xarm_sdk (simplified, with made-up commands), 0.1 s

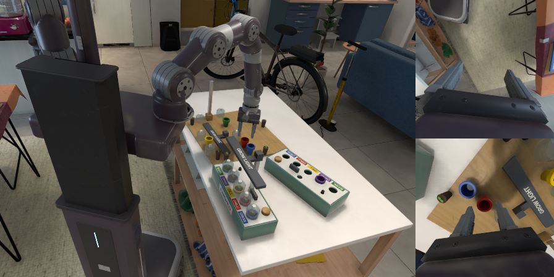R 389 -423 81, 0 0 -100, -4 100 0, 49. L 337 463 295, 0 0 -100, 0 100 0, 94. Base. Camera -691 -436 803, 80 14 -58, 21 -97 6
right.set_servo_cartesian([388.8, -423.1, 81.3, -179.8, -0.2, -177.6])
right.set_gripper_position(444)
left.set_servo_cartesian([337.1, 463.0, 294.9, -180.0, -0.1, -180.0])
left.set_gripper_position(850)
base.move(0.0, 0.0, 0.0)

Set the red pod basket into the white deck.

right.set_servo_cartesian([388.9, -424.2, 66.0, -179.9, 0.0, -177.6])
left.set_servo_cartesian([337.3, 462.6, 295.0, -180.0, -0.1, -180.0])
